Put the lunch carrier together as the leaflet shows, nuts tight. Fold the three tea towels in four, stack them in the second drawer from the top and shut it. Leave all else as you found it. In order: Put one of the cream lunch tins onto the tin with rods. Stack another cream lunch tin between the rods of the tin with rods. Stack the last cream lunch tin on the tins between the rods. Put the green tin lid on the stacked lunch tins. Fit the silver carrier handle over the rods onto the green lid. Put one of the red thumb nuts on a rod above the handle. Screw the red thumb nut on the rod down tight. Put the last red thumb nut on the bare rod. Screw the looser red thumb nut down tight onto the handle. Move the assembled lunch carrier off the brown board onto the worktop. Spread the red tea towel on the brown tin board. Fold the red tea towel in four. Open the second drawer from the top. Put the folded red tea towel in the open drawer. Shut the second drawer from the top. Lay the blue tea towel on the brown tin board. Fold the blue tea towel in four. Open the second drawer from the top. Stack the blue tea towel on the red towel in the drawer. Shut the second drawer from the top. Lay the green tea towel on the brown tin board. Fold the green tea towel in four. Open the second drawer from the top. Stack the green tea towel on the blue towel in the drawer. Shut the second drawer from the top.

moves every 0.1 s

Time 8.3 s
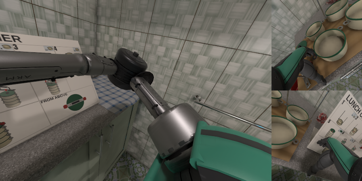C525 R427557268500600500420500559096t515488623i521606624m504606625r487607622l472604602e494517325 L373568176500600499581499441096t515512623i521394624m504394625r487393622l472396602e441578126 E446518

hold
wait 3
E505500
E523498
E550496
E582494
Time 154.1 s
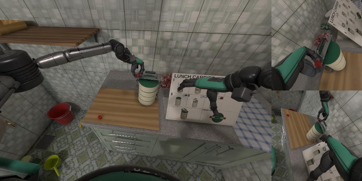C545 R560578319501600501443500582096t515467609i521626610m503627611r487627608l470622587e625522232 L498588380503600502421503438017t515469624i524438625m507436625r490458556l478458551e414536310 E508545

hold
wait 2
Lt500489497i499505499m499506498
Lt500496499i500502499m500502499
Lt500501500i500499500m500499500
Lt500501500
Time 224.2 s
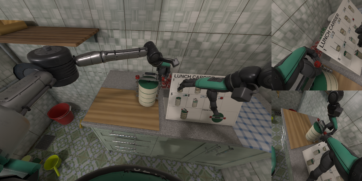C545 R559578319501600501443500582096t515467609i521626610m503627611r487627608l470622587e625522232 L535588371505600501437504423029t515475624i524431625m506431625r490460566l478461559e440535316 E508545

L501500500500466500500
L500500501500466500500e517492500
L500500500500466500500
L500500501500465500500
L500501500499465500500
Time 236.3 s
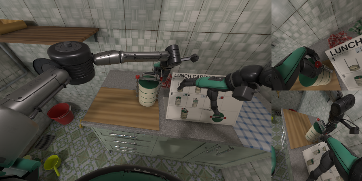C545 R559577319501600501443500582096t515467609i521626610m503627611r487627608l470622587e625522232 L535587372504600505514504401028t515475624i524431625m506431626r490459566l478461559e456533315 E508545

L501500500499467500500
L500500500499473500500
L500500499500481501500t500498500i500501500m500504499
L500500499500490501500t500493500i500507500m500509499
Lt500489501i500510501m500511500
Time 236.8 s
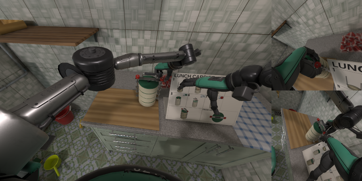C545 R559578319501600500443500582096t515467609i521626610m503627611r487627608l470622587e624522232 L535587371502600506554504416026t515474624i524433625m507433626r490459566l478461559e471534310 E508545

L499501499500499500500t500499500i500508501m500501500
Lt501496499i500497500m499502498
Lt501490496i499497498m499505496r500500497l501500498
Lt501483495i499500498m499509496
Lt501484495i499503498r500500497l501500497
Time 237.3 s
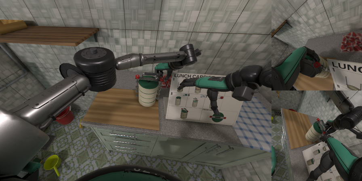C545 R559578319501600501443500582096t515467609i521626610m503627611r487627608l470622587e625522232 L535587371501600506555504416022t515472624i523437625m507433626r490459565l479461558e471534310 E508545

Lt501484495i500505499m499512496r500500497l501500497
L498500500r500500497
Lm499512496r500500497l500500498
Lt501489497m499512496r500500497l500500498
L498500500500501500500i500501500l500500498
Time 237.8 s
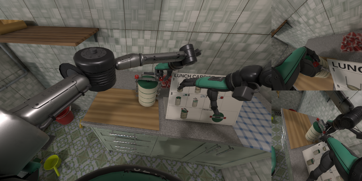C545 R559578319500600501443500582096t515467609i521626610m503627611r487627608l470622587e624522232 L535587371501600506555504416013t516467623i523442623m506435626r490459560l479460555e471534310 E508545

L498500500500506500500t500488497r500499497l500499498
L498500501500513500500
L498500501499521500500
L498500500499527500500t498488496i500501499m500512495r500499499l500499499
L497500500500530499500
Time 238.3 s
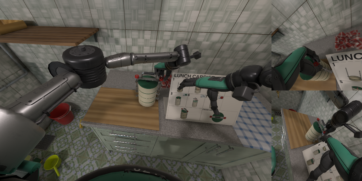C545 R559578319500600501443500582096t515467609i521626610m503627611r487627608l470622587e624522232 L535587371502600505529504404011t519465623i523443623m506437626r490458557l478459552e461534314 E508545

L498500500500531499500t495488496i500501500l500499499
L498500500500531500500r499499499
L498500500501530500500
L498500500501530499500t493488496i500501500
L498500501500531499500
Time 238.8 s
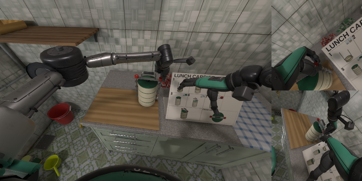C545 R559578319500600501443500582096t515467609i521626610m503627611r487627608l470622587e624522232 L535587371505600503475504403008t520464623i523444623m506438625r490457556l478458551e446536316 E508545

L497500501500531500500e480501500
L497500502501531500500
L497500502501531499500t499491497i500501500m500507498
L498500501500530499500
L498499502500530500500t501494498i500502500m499506499
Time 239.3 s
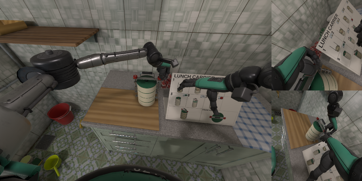C545 R559578319501600500443500582096t515467609i521626610m503627611r487627608l470622587e625522232 L535588371505600500427504432000t517455621i523444623m507443623r490457556l478458551e439539316 E508545

L498499501501530499500t500495498
L498499501501524499500t500495498i499503499m499505498
L498499501501517499500i499504499
L499500501500510499500
Lt499496499m500503499
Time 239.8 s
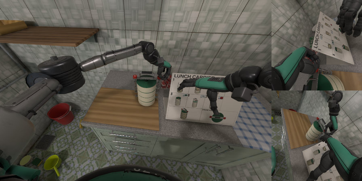C545 R559578319501600501443500582096t515467609i521626610m503627611r487627608l470622587e625522232 L535588371505600498407504464000t517453620i523444624m505447623r490457556l478458551e442542315 E508545

Lt499497500
Lt499498500m500502500
Lt498514504i501495501m501491502r500502507l501502506
Lt498520503i501489501m501486502
Lt498523503i501488501m501485502
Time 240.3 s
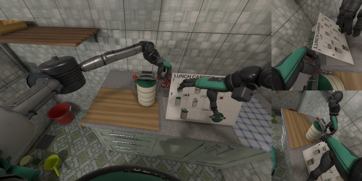C545 R559578319501600501443500582096t515467609i521626610m503627611r487627608l470622587e624522232 L535588371506600498407505464009t517461622i524437625m506437625r490459562l479460556e442543315 E508545

Lt498522502r500500502
Lt497521502r500500502l500500502
Lt496520502
L496503502500499501500t495519502r500500502
L496504502500493501500t494518502r500500502l501500501
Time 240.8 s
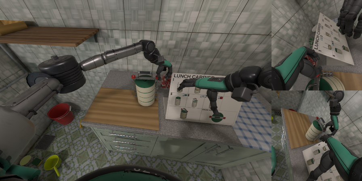C545 R559578319500600501443500582096t515467609i521626610m503627611r487627608l470622587e624522233 L535587371505600498407504462027t518473623i524432625m507431625r490459565l478460559e442542316 E508545

L496506501500486500500t494517502e491494501
L496507501500476500500t494516502
L496506501499469500500t493515502
L497505501499467500500
L500500500500467500500t500495500
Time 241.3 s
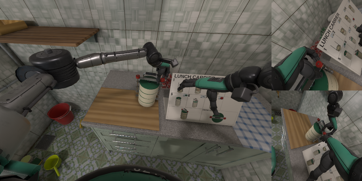C545 R560578319501600500443500582096t515467609i521626610m503627611r487627608l470622587e625522232 L535588371505600500437504423043t511489625i524432625m507431625r490459566l479461559e440537315 E508545

L501500499500466500500t503488500
L502499499500465500500t504488499e517494500
L502499499500466500500t503492499
L501499500500466501500
L500500501500466501500e532496497
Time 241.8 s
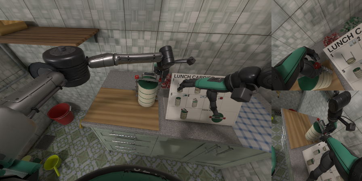C545 R559579319501600501443500582096t515467609i521626610m503627611r487627608l470622587e625522233 L535588371504600504495504400030t515476624i524432625m507431625r490459566l479461559e449535316 E508545

L500500501500466500500t500499500
L501500500499466500500
L501500500499467500500
L501500499500473501500
L500500499500480501500t500498500i500503500m500503500
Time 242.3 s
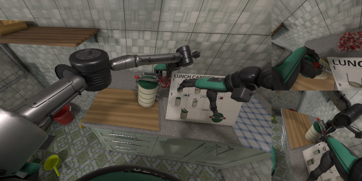C545 R559579319501600500443500582096t515467609i521626610m503627611r487627608l470622587e624522232 L535588371502600505549504413029t515475624i524432625m507431625r490459566l479460559e467536312 E508545

L500500500500489500500t500492500i500508500m500509500
Lt500493500i500506500m500506500
Lt500494499i499502499m500503499r500500499
Lt501491497i499502498m499504497r500500497l500500497
Lt501490497i499503499
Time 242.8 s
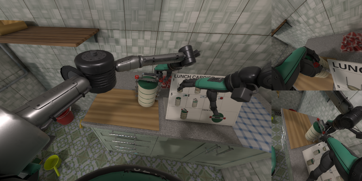C545 R559579319501600501443500582096t515467609i521626610m503627611r487627608l470622587e625522232 L535588371502600506555504416017t516469624i523438624m506436625r490459564l479460558e471536310 E508545

Lt500490497i499504499m499506497r500500497
Lr500500497l501499498
L499499499500501500500t498497500i500499501m500505499l501499498
L499499499500506500500t498498500r500500497l501499498
L499499500500513500500l500500498e483497506
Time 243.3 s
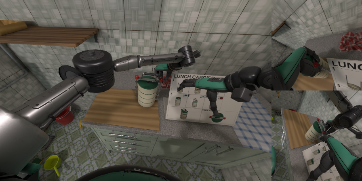C545 R559579319500600501443500582096t515467609i521626610m503627611r487627608l470622587e624522232 L535588371502600506549504413015t516468624i523439625m506437625r490459560l479459555e469536311 E508545

L498500500500521500500t498495499i500501500m500506499r500499497l500500498
L498500500500526500500t498493498i500503499m500505498l500500498
L498500500500529500500t498491498m500506498r500499498l500499498e468497509
L498500500500530500500t497489497i500503499r500499498
L498500500500530500500t497488496i500503499m500507497l500499499
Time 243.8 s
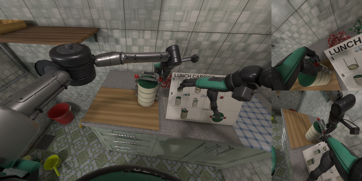C545 R559578319500600500443500582096t515467609i521626610m503627611r487627608l470622587e625522232 L535587371504600504507504400012t518467624i523442624m506438625r490458557l478459552e455534315 E508545

L498499500500530499500t496487496m500508497r500499499
L498500501500531499500t497486495i499503499m500509496e473499502
L498500501500530500500
L498500501500530500500t496487495
L499501501500530499500m499510496
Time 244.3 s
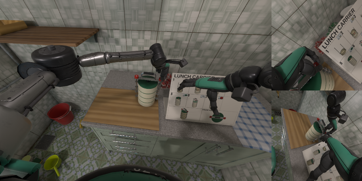C545 R559578319501600501443500582096t515467609i521626610m503627611r487627608l470622587e625522232 L535588371505600501448504415009t518466623i522445623m507437625r490458556l478458551e442535316 E508545

L498500502501530499500
L498500502501530499500
L498499502500530499500t495489496r500499499
L499499502500529500500
L500499501500524500500
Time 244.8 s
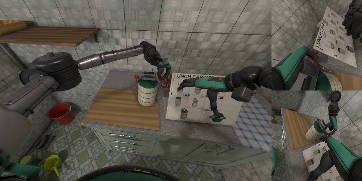C545 R559578319501600501443500582096t515467609i521626610m503627611r487627608l470622587e625522232 L535588371505600499412504453009t517465623i522446623m506437626r490457556l478458551e440540316 E508545

L500500501500517499500
L499499501500509499500
hold
L499499500500501500500
Lt495489496
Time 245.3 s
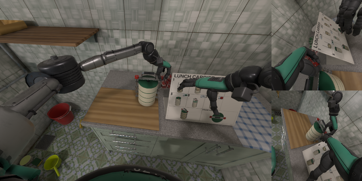C545 R559578319501600501443500582096t515467609i521626610m503627611r487627608l470622587e625522232 L535588371506600498407504464009t516465623i522446623m506436626r490457556l478458551e442542315 E508545

hold
L500499500t497492497m500509496
Lt500497499m500503499
Lt501500500i500499500m500499500
Lt501501500i500498500m500499500
Lt500502500i500497500m500499500
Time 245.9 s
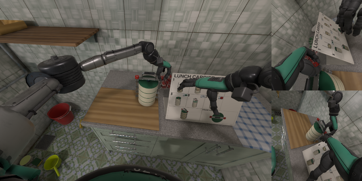C545 R559578319501600500443500582096t515467609i521626610m503627611r487627608l470622587e625522232 L535588371506600498407504464013t516467623i522445623m506434626r490457556l478458551e442542315 E508545

Lt500502500i500497501m500498500
Lt500506500i500493501m500495499r500501501l500501501
Lt499508501i501489502m500494499r500501502l500500503
Lt499508501i501489502m500496500r500502506l501502505
Li501492501m500499500r500501504l500501503
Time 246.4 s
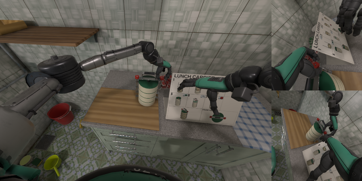C545 R559578319501600500443500582096t515467609i521626610m503627611r487627608l470622587e625522232 L535588371505600498407504464029t515475624i523434625m506428625r490458558l478459554e442542315 E508545

Li501496501r500502507l501503504
Li501498500
Lt500501500l501501503
Li500499500r500500502
hold
Ll500499501
hold
L500500500500499500500t500499500i500501500m500501500
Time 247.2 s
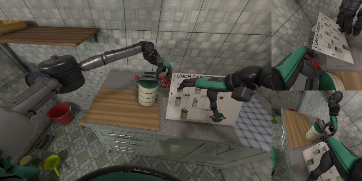C545 R559578319501600500443500582096t515467609i521626610m503627611r487627608l470622587e625522232 L535588371505600498407504464034t515477624i524429625m506429625r490460566l479461559e442542315 E508545

L500500500500493500500
L499500500500486500500e492491501
L499500500500477500500
L499500501500470500500
L500500501499467500500
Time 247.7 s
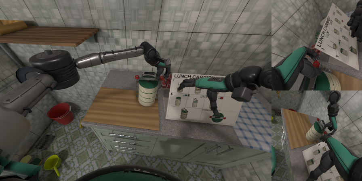C545 R559578319501600500443500582096t515467609i521626610m503627611r487627608l470622587e625522232 L534588372506600500423505437032t515477624i524430625m506429626r490460566l479461560e439537316 E508545

L500500501499466500500
L500500501499466500500
L500500501499466500500e516492500
L500500502500467500500
L500500502500467501500
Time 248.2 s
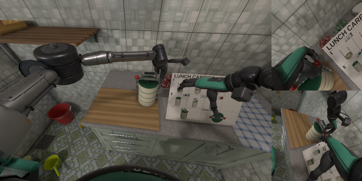C545 R559578319501600500443500582096t515467609i521626610m503627611r487627608l470622587e625522232 L534588373506600502469504405032t515477624i524430625m506429626r490460566l479461560e446534316 E508545

L500500501499466501500
L500500502499466500500
L500500502500466500500
L500500502500468501500
L501500501500474500500
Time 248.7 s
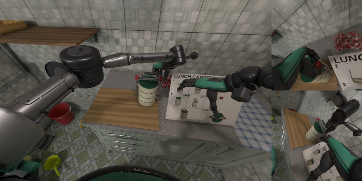C545 R559578319501600500443500582096t515467609i521626610m503627611r487627608l470622587e625522232 L534588374503600505535504407032t515477624i524430625m506429626r490460566l479461560e463535313 E508545

L500500500500481500500
L499500500500490500500
Lr499500500
L499500500500499500500
hold
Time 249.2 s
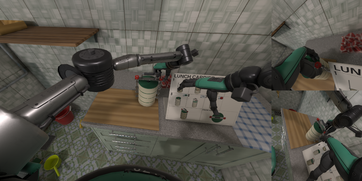C545 R559578319501600500443500582096t515467609i521626610m503627611r487627608l470622587e625522232 L534588374502600506552504414032t515477624i524430625m506429626r490460566l479461560e470535311 E508545

hold
L499500497
L499500495t500497500i500503500m500503500
Lt500491500i500508500m500509500
Lt500491500i500512500m500512500r501500500
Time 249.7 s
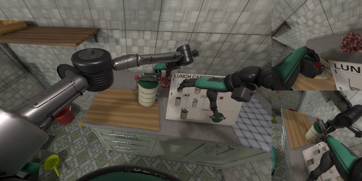C545 R559578319501600500443500582096t515467609i521626610m503627611r487627608l470622587e625522232 L534588373502600506552504414027t515475625i524433625m506433626r489460566l479461560e469535311 E508545

Lt500497499i500500499m500500499
Lt501492497i499499499m500502497r500500497l500500498
Lt502485495i499500498m500505496r500500497l501500497
Lt502485496i499503499m500507497r500500497
Lt502485496i500505499m499510497r500500497l501499497
